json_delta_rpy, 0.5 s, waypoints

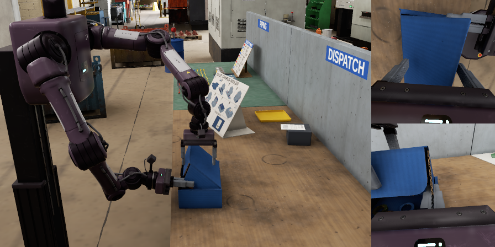R 487 -95 98, 99 -1 -11, -1 -100 0, 2. L 517 -8 142, -3 0 -100, -100 0 3, 101. Base. Camera 516 -1310 759, -3 94 -34, 100 2 -4

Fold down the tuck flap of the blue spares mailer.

{"right": {"position": {"x": -2.6, "y": 0.9, "z": -0.1}, "rotation": {"roll": 0.5, "pitch": -0.7, "yaw": 0.5}, "grip": 0.00}, "left": {"position": {"x": 15.1, "y": 0.8, "z": 3.3}, "rotation": {"roll": -0.2, "pitch": -5.6, "yaw": 0.2}, "grip": 0.91}, "base": {"forward": 0.2, "left": 0.1, "turn_left": 0.0}}
